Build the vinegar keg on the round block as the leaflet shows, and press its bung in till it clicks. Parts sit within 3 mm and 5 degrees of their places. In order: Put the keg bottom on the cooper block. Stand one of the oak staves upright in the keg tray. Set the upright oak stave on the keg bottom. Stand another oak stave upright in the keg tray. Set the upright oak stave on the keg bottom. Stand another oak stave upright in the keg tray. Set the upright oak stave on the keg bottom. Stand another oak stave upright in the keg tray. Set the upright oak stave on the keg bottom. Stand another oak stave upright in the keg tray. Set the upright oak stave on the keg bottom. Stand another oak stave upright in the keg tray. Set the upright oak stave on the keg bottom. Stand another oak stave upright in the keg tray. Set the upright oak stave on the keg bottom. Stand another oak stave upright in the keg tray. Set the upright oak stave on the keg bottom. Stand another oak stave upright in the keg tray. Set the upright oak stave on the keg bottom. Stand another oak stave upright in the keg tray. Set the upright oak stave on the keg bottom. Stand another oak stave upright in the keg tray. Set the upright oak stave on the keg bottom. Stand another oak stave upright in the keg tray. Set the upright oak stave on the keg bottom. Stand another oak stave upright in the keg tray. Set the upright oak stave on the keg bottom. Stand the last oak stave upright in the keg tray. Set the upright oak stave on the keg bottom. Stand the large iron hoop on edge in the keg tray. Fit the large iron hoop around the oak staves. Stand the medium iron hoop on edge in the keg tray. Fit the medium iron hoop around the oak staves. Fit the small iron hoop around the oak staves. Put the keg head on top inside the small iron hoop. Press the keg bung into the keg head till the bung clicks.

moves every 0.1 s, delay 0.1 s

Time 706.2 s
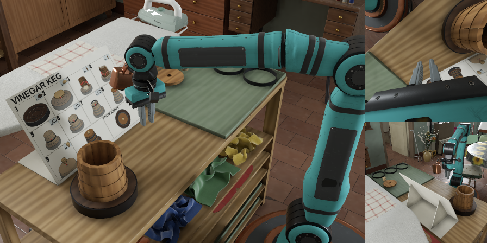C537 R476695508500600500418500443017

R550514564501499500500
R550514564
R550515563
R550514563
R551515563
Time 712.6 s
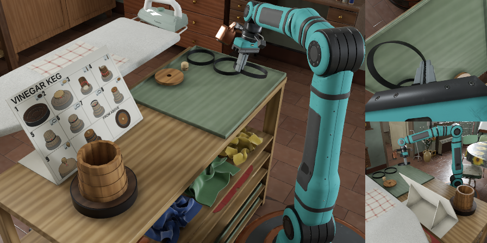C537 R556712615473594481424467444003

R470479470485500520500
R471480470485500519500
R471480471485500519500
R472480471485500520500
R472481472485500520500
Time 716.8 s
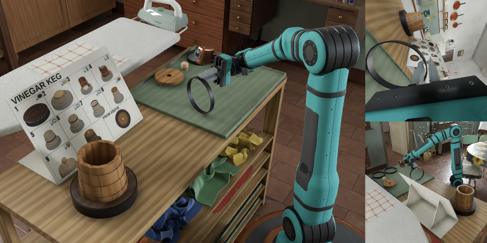C537 R517698576420499440500400500013

hold
hold
R510498506502500498500
R517497511504500496519
R518494512510500487500
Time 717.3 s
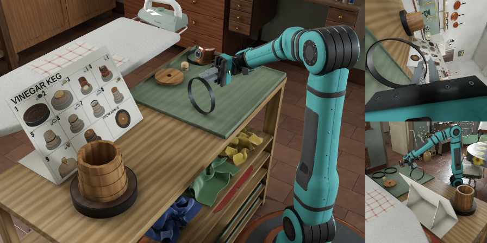C537 R518698577420501440499400500013

R511491507517500478500
R504487501522500471500
R501486499525500467500
R499487498527500466500
R498489498527501465500
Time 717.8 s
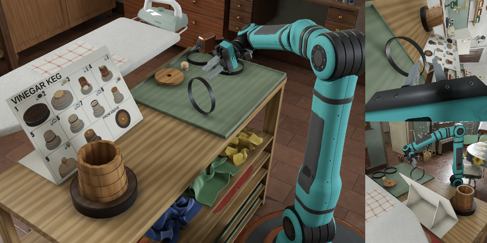C537 R522695580427541445467409476032

R497493497528501466500
R496497496527501466500
R495500495527500466500
R494501494527500465500
R493501494527500466500
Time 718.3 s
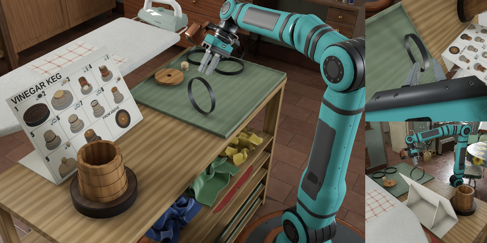C537 R520694578459586469431449449032

R494501495525500468500
R495500496521500475500
R497501497515500481500
R498500498510500488500
hold
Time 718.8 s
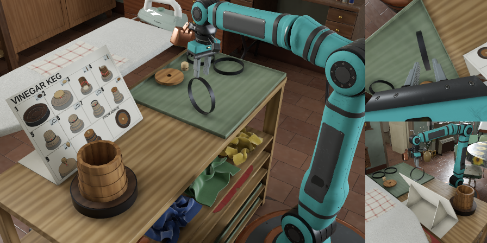C537 R518695577496600497420494441032

R500499499503500497500
hold
hold
hold
hold
R502504497500499500495
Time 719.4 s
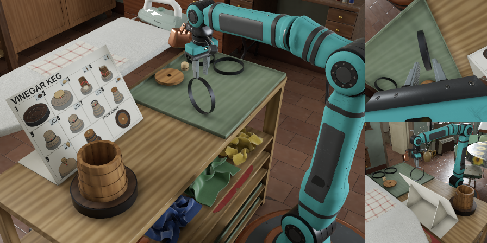C537 R518695577500600500419500441032

R504509496
R504510496
R503507497
hold
R501501499
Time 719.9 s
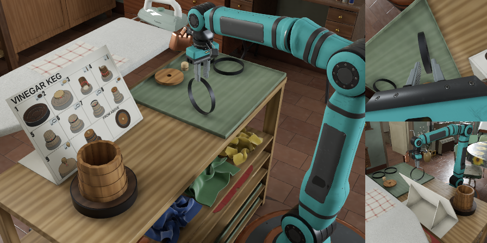C537 R519698576500600500420500440027

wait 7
R501499500
hold
hold
hold
R501501499
